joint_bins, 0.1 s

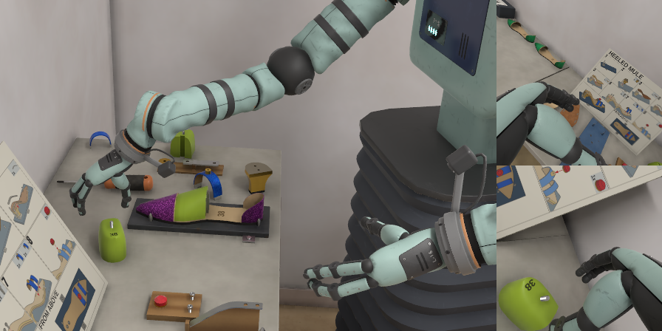R joints 41 10 -25 58 20 -71 44, 601 -148 95, 2 -22 -98, 100 10 0, 62, tips 13 2 104, 18 77 105, 4 77 105. L joints -22 40 26 130 90 -65 87, 353 344 313, 40 -84 -36, -80 -51 31, 81, tips 13 10 103, 18 -89 104, 3 -89 105. Torso joints 387. Base. Camera 624 959 769, -22 -85 -47, -97 23 5

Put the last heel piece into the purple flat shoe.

128 128 128 128 128 128 128 197 128 128 128 128 128 128 128 128 128 128 128 128 128 128 128 128 255 128 128 128 128 128 128 128 128 128 128 128 128 128
